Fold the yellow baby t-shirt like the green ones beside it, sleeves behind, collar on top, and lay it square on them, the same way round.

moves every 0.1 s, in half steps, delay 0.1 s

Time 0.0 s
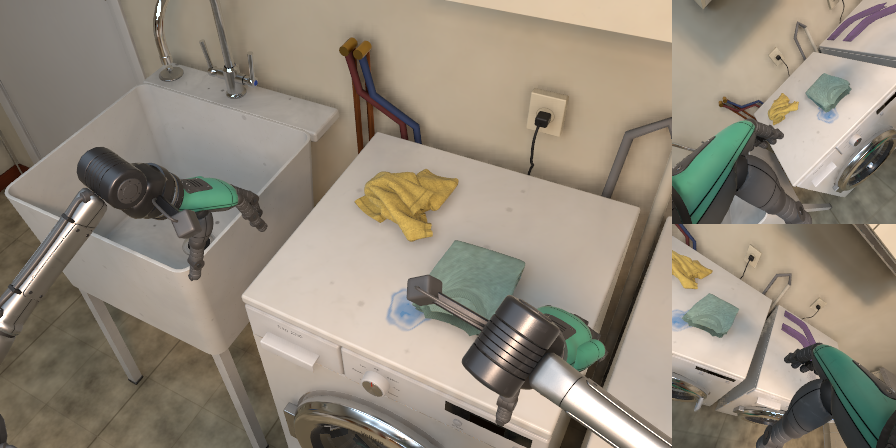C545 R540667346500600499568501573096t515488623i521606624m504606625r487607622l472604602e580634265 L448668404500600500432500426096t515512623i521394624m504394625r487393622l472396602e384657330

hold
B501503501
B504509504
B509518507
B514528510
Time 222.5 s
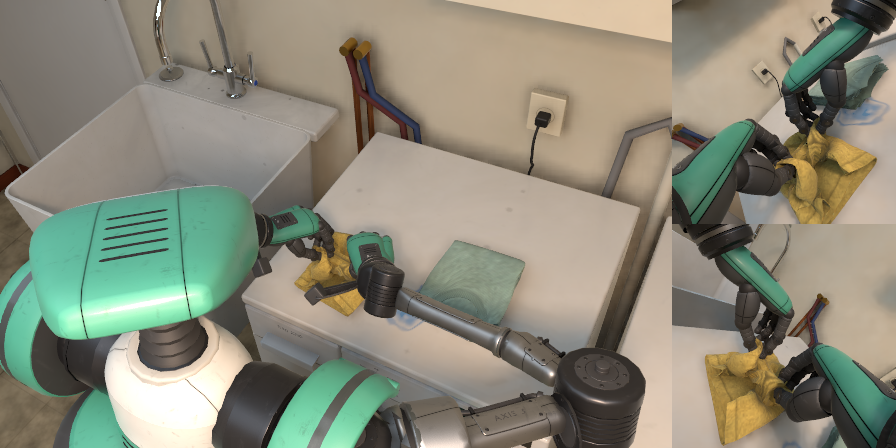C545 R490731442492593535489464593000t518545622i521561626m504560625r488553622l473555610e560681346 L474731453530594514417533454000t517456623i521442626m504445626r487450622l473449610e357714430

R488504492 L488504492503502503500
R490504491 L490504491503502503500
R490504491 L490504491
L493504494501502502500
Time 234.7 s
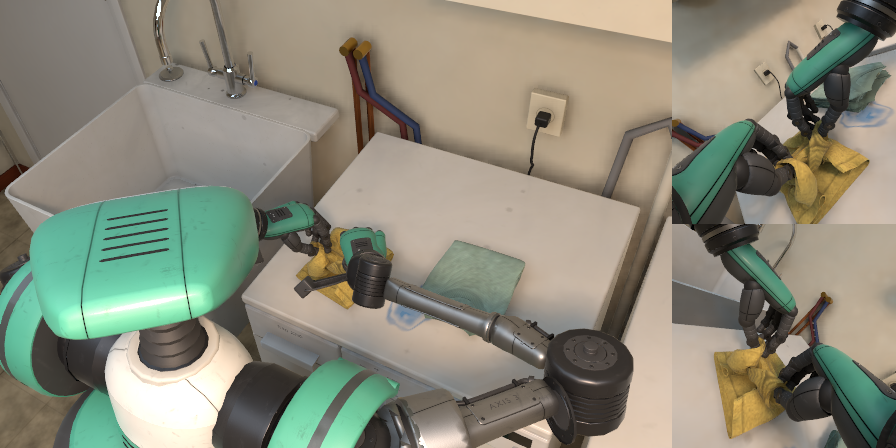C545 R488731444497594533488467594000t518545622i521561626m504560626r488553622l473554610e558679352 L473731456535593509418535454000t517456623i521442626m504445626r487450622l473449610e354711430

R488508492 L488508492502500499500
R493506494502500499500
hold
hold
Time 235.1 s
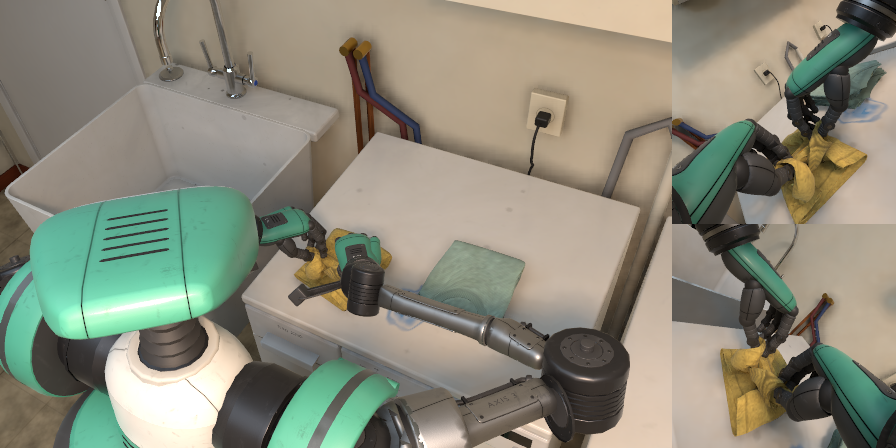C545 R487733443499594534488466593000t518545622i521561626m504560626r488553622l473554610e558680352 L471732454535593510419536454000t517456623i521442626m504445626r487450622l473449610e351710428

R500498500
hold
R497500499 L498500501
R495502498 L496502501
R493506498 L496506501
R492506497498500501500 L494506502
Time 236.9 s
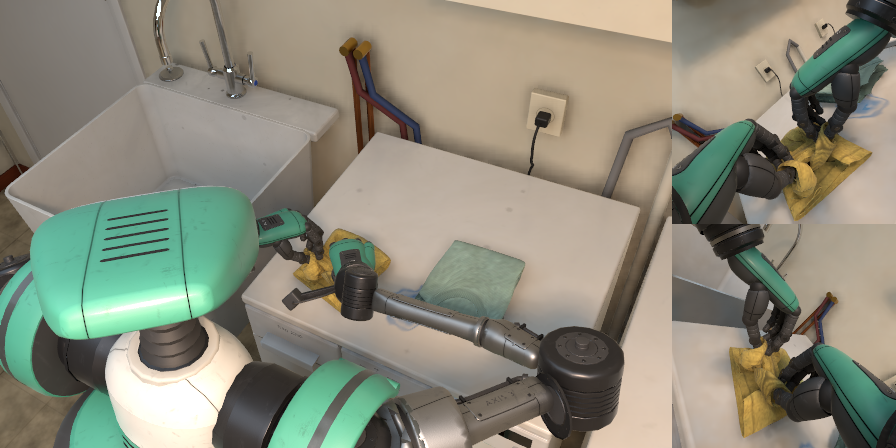C545 R484735442498595532488468594001t517544622i521560626m504559626r488553622l473555610e557681354 L469734455536593509419535453003t516461623i521443625m504443625r487444622l473443610e349709427

R499498498498500501500t498489502m500502500l500506499 L497498499498500501500t499505501r500495500l500495500
R499498496t498489501i500504500m500504500r500506500l500506500 L499498498498500501500t500504500i500496500m500496500r500496500l500495500
R501498497499500503500l500504500 L499496496t500502500i500497500m500497500r500496500l500496500
R501496497i500504500m500504500r500504500l500504500 L497496497498500501500t500503500i500497500m500497500r500496500l500496500
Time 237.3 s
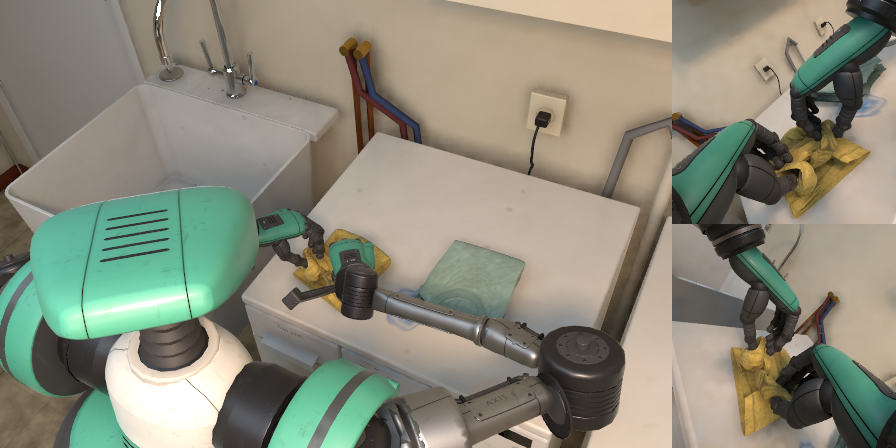C545 R484734441497595531488469594016t515531624i521562625m504562625r488562621l473564609e557681354 L469734455534594508419534453015t515468624i521439625m504438625r487438622l472436610e349709428

R502496499498500501500t500498500i500503500m500503500r500504500l500504500 L497496499496500501500i500497500m500497500
R502494499494500502500m500503500 L498494501495500504500t500503500i500497500m500497500r500498500l500497500
R504490499493500505500t500498500i500503500m500503500r500503500l500503500 L498490501493500505500t500503500i500497500m500497500r500497500l500497500
R504484499493500505500i500502500 L496484501493500505500
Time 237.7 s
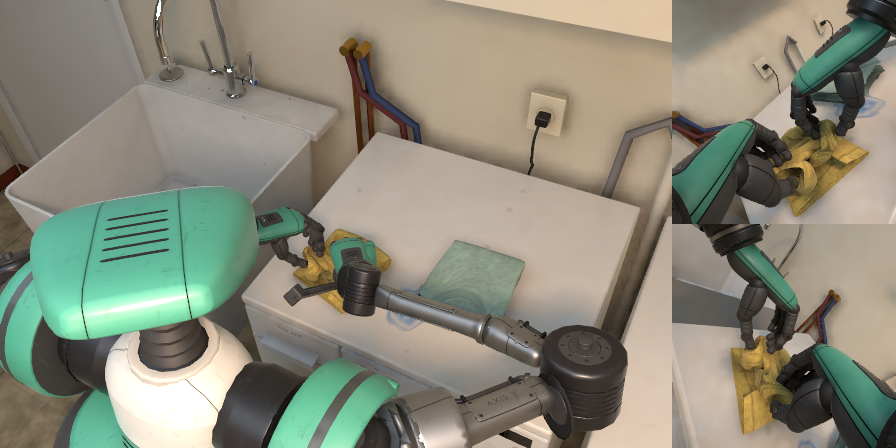C545 R484733441495596528488471595022t515528624i521565625m504565625r488566621l472568609e558680353 L468732455533594506418531452021t515471624i521435625m504435625r487435622l472432610e349708429

R505480496491500505500t500498500i500503500m500502500r500502500l500502500 L494480502493500505500t500503500i500498500m500498500r500497500l500498500
R505478496491500505500 L494478502491500505500i500498500
R505476496491500505500t500497500i500502500m500502500r500502500l500502500 L494476502491500505500t501503500i500497500m500498500r500498500l500497500
R506476498491500505500l500502500 L495476504491500505500i500498500
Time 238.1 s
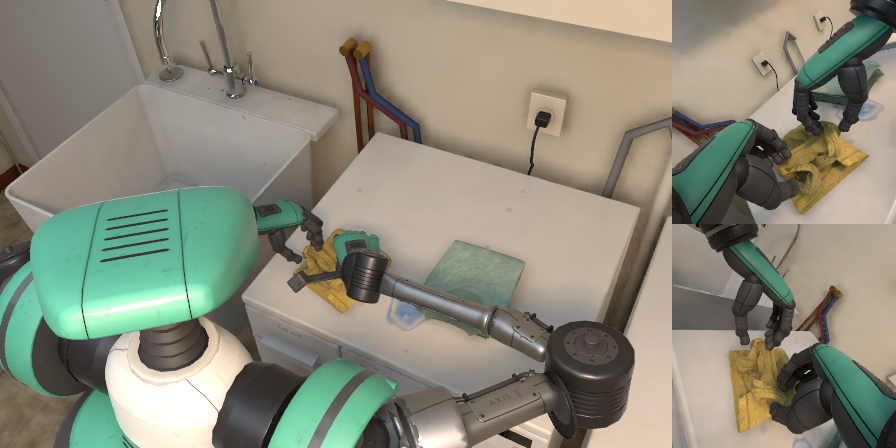C545 R485729440491597522490477597027t515526624i521568625m504568625r488569621l472570609e559675352 L467728455529596499417524450028t515475624i521432625m504432625r487431622l472430610e350706431

R507476497493500503500t500497500i500502500m500503500r500503500l500503500 L494478507493500505500t500502500i500498500m500497500r500498500l500497500
R507478497493502503500r500502500 L495478508493500505500
R508478499491506504500t501498500i500503500m500503500r500502500l500503500 L497480510494500507500t500502500i500498500m500497500r500497500l500498500
R514478503491506504500i500502500 L498480511495502508500t500502500r500498500
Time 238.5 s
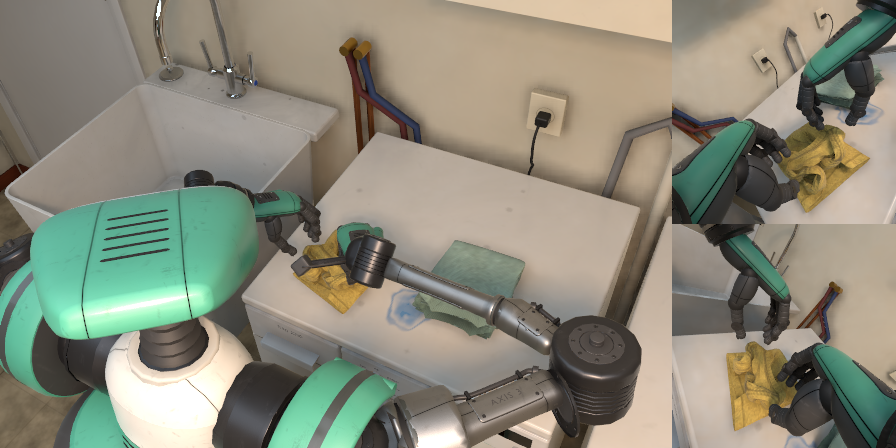C545 R487724439489598516492483598033t515523624i521571625m504571625r488571622l472573609e559671351 L466723456525597494416519449032t515476624i521430625m504429625r487429622l472427610e352704434

R517478506492506501500t500497500i500502500m500502500r500502500l500502500 L500480515495502510500t500503500i500497500m500498500r500497500l500498500
R521478509492506501500 L501480519495502508500
R521478511490506502500t500497500i500502500m500502500r500503500l500502500 L502480521497502508500t500503500i500497500m500498500r500498500l500497500
R527478513491506504500 L502480523497500508500
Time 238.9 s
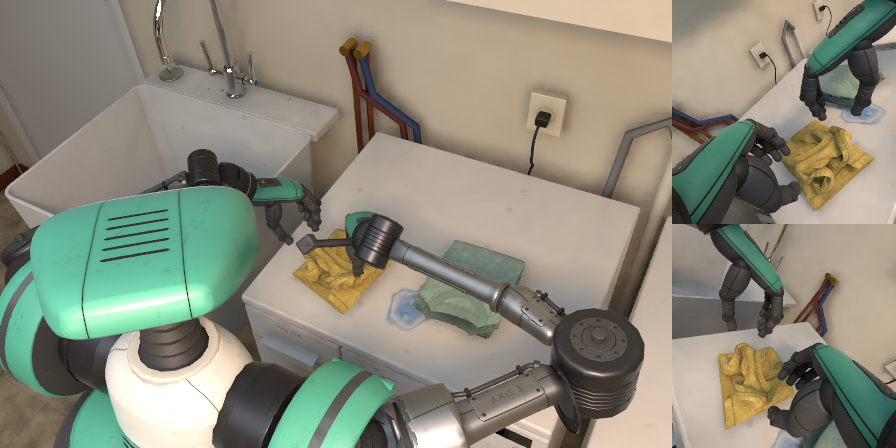C545 R490720440488599511496489599037t515521624i521573625m504573625r488573622l472575609e559669351 L465720460519598491415512449037t515479624i521427625m504427625r487426622l472425610e356704437

R530478516493506503500t500498500i500503500m500502500r500503500l500503500 L503480525495500508500t500503500i500498500m500497500r500498500l500497500
R533478517493506503500l500502500 L503480529495502508500m500498500
R533478519490506502500t500497500i500503500m500503500r500502500l500503500e497480503 L505480530497502508500t500502500i500498500m500497500r500497500l500498500
R536476520490506502500 L504480533497500508500r500498500
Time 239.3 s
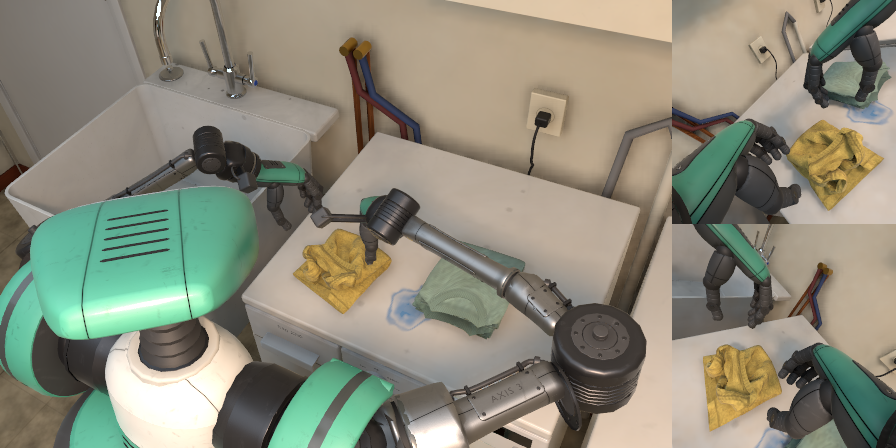C545 R497716444487599505500495600042t515519624i521576625m504575625r488576622l472578609e559666351 L466716465513598487414505450042t515482624i521425625m504424625r487424622l472422610e362703441

R533478517492504501500i500501500l500501500 L503480531497500508500m500499500
R519488510496502501500 L503488518498500505500
hold
hold
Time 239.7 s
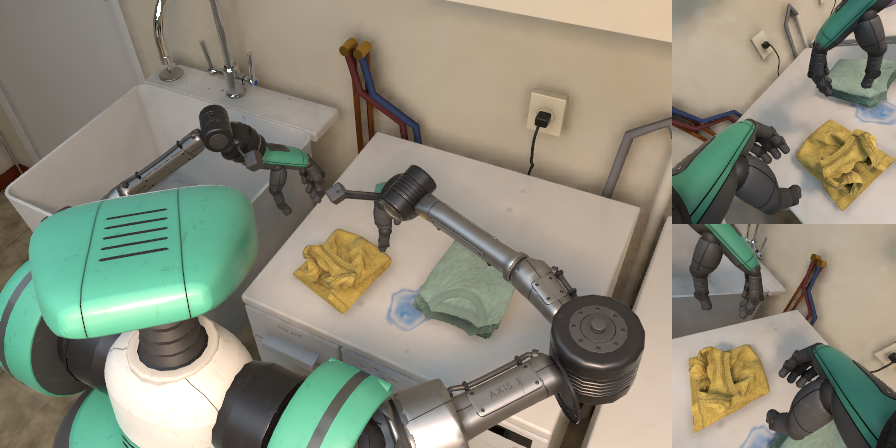C545 R502713447486599500503500600045t515517624i521577625m504577625r488577622l472579609e558663352 L466712470509598485414500450044t515482624i521423625m504423625r487423622l472421610e368701445

hold
hold
R503508512501508502500 L520508507497502499500t500501500i500499500
R503516525500514504500 L538518515t500502500m500499500r500499500l500499500
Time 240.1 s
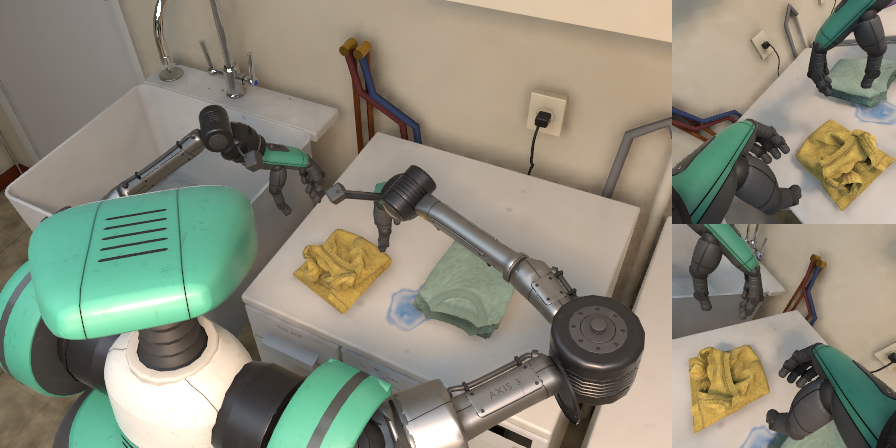C545 R502713448485599501505500600046t515517624i521577625m504577625r488577622l472579609e558663353 L468713471509598484413500450045t515483624i521423625m504423625r487423622l472421610e369702445

R503522531500516506500 L544522519496502500500
R503522529500516506500 L542522520495504498500i500499500l500498500
R501520525500516506500 L538520515
R502520523502518506500 L533518513497502497500t501501500m500499500r500499500
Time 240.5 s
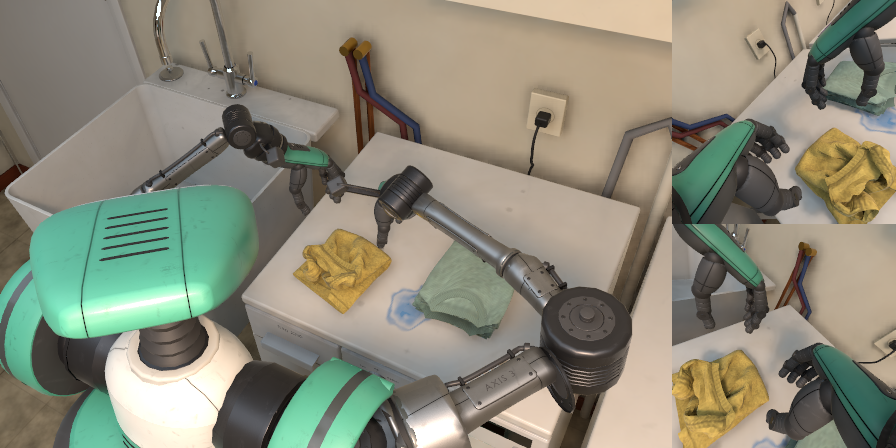C545 R502718454481598502517501599046t515517624i521577625m504577625r488577622l472579609e556666357 L477718475509598481412499452047t514484624i521422625m504422625r487422622l472419610e378704447

R501520519502516506500 L530520510497502497500
R502522516500516506500 L527522509497504497500t500501500i500499500m500499500r500498500
R501520513500516506500 L522522506497502497500t500501500
R497522510500516506500 L517520504496502500500
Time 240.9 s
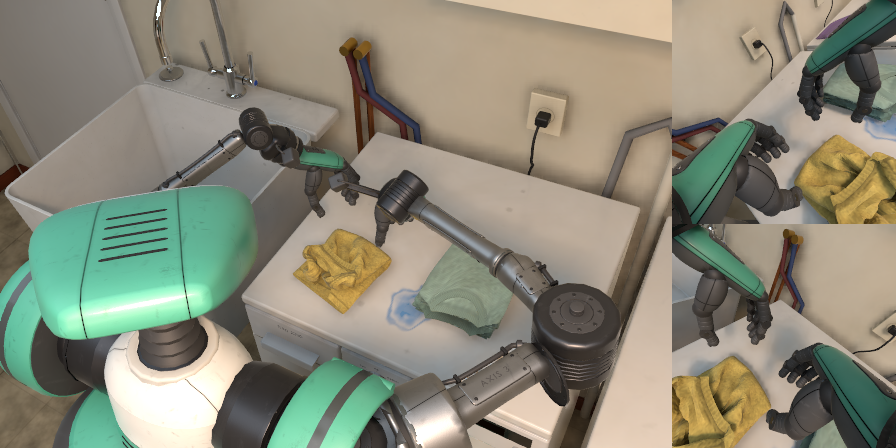C545 R502722458477597506529501596046t515517624i521577625m504577625r488577622l472579609e555668360 L483722477511597478411499454049t515485624i521421625m504421625r487420622l472419610e383706447

R498522507501510504500 L511520502497502499500
R498522505 L510520498
R498522505 L508522499
R498522505 L508522499
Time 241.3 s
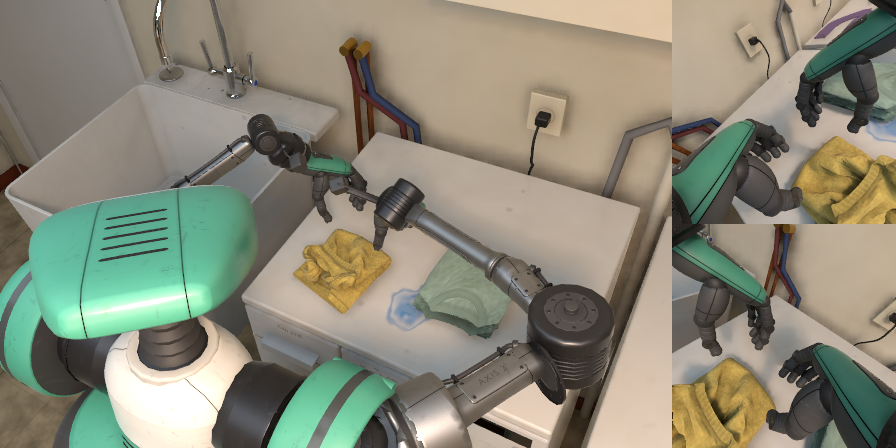C545 R502727459475597507533501594046t515517624i521577625m504577625r488577622l472579609e554671362 L485727477511597476411499455049t515485624i521421625m504421625r487420622l472419610e385708446

R497522503 L506522500
R499522503 L506520498
R499524503 L504520499
R498522501 L502520499
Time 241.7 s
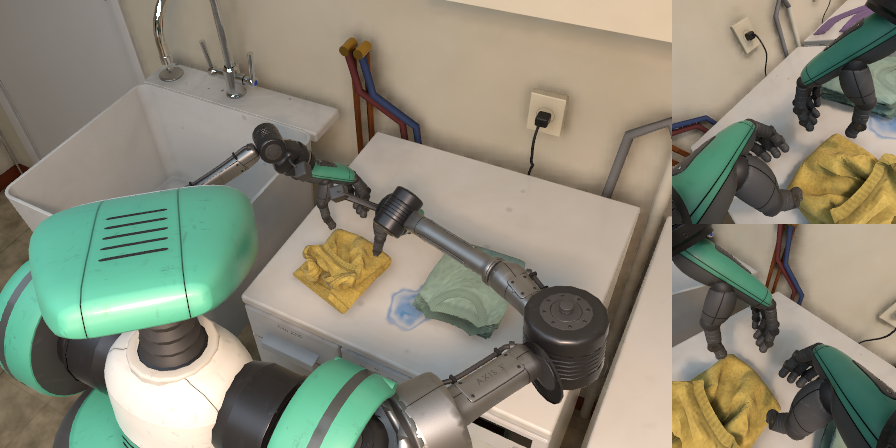C545 R502732460475597507533501594046t515517624i521577625m504577625r488577622l472579609e554672363 L486731477511597476411499455049t515485624i521421625m504421625r487420622l472419610e385709445

R500512500 L502514499
hold
hold
L497498499
hold
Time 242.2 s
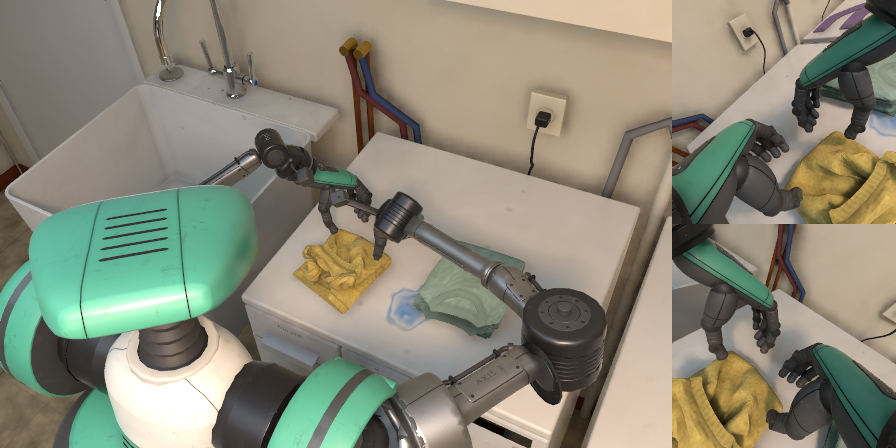C545 R502734460475597507533501594046t515517624i521577625m504577625r488577622l472579609e554674363 L486734476511597476411499455049t515485624i521421625m504421625r487420622l472419610e385710445

R498506501 L500504500
R498512501 L500510500
R498514501 L500512500
R500512500 L500512500
